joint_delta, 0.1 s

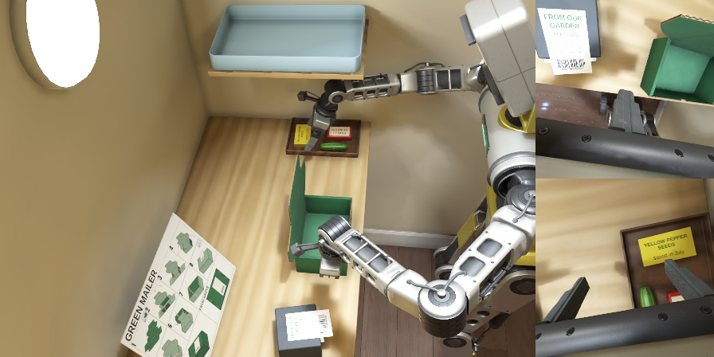R joints 39 42 -36 77 45 -70 16, 574 -344 97, 42 1 -91, 2 -100 0, 109. L joints 89 57 -98 102 91 -70 45, 464 232 197, 10 -18 -98, -2 -98 18, 0. Torso joints 457. Base. Camera 374 1007 1421, 18 -65 -74, -98 -15 -11

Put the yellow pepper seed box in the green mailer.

R530494518362541573379500 L500499499499499501500500 B500500500
